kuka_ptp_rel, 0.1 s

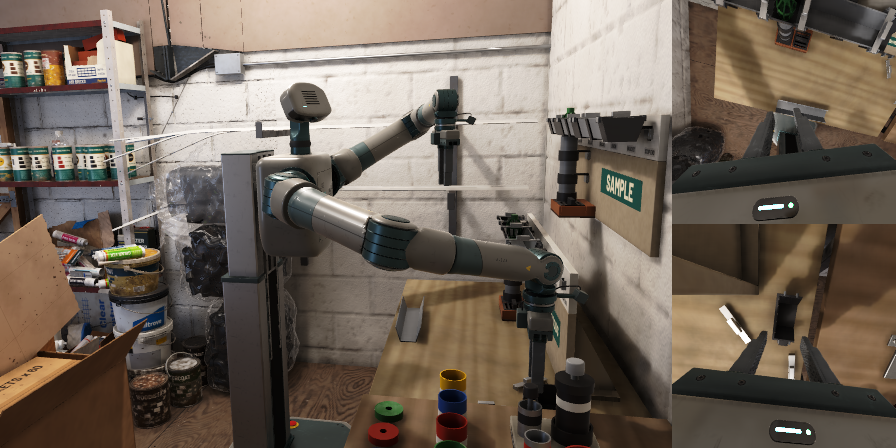R joints 81 46 -94 74 87 -78 -149, 693 -402 71, 0 0 -100, -6 -100 0, 62. L joints 121 44 -90 114 -60 100 95, 481 208 446, 0 0 -100, 38 -92 0, 36. Torso joints 685. Base. Camera 516 -1573 640, -22 96 -18, 98 22 -3

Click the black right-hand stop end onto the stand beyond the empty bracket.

R: PTP_REL {A1 -1.13, A2 -0.37, A3 0.06, A4 -0.76, A5 -0.43, A6 0.97, A7 -0.26}
